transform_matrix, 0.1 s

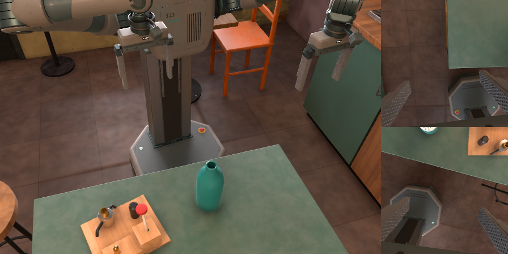R 458 -251 378, 0 0 -100, 0 -100 0, 128. L 647 238 363, 0 0 -100, 0 -100 0, 128. Camera 1260 -451 998, -65 28 -71, 39 92 1
right matrix: 1.000 0.000 -0.002 0.458 0.000 -1.000 0.001 -0.251 -0.002 -0.001 -1.000 0.378; gripper: 0.128
left matrix: 1.000 0.001 -0.002 0.647 0.001 -1.000 0.000 0.238 -0.002 0.000 -1.000 0.363; gripper: 0.128

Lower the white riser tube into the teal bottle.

right matrix: 1.000 0.000 -0.002 0.467 0.000 -1.000 0.000 -0.254 -0.002 0.000 -1.000 0.374; gripper: 0.088
left matrix: 0.999 -0.026 0.036 0.648 -0.025 -0.999 -0.019 0.229 0.037 0.018 -0.999 0.356
